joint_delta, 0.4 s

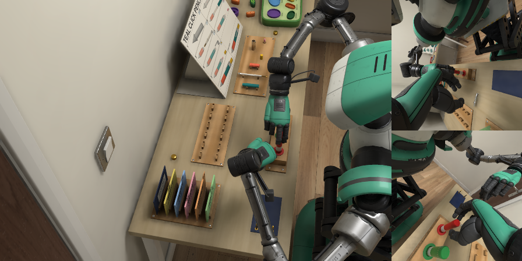R joints -48 116 77 136 125 -54 -31, 344 -60 127, 0 4 -100, -10 99 4, 29, tips 15 25 124, 24 69 125, 6 69 125, -10 42 63, -22 40 57. L joints 82 58 -43 123 121 -84 -75, 406 98 172, 31 -29 -90, 67 74 -1, 24, tips 15 -27 125, 23 -66 125, 6 -66 126, -10 -41 66, -22 -39 59. Torso joints 128. Base. Camera 352 859 1298, 18 -60 -78, -98 -21 -6

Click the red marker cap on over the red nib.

R526500523477544465494515t500492500i500508500m500508500r500499502l500500501 Lt500500500i500500500m500500500r500500500l500500500 B500500500
